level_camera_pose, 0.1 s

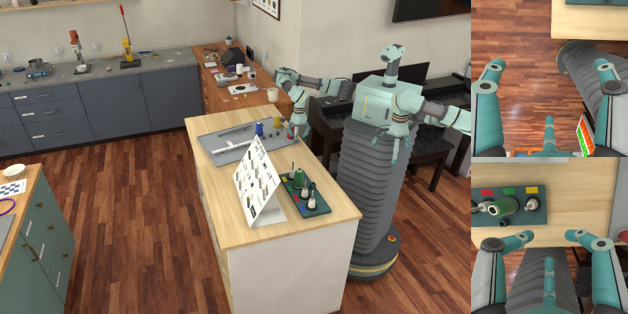R 282 983 1578, -1 100 -1, 31 1 95, 57, tips 0 -37 146, 32 18 147, -32 18 146. L 630 854 1223, 0 100 0, -72 0 70, 142, tips 0 82 147, 71 -41 147, -71 -41 147. Base. Camera 1232, -3 57 82, 100 5 0
R571746644499600499531501595057t500500500i500500500m500500500 L658714556500600500428500570142t500500500i500500500m500500500 B500500500

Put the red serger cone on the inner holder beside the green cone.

R572744662500600500531500595057
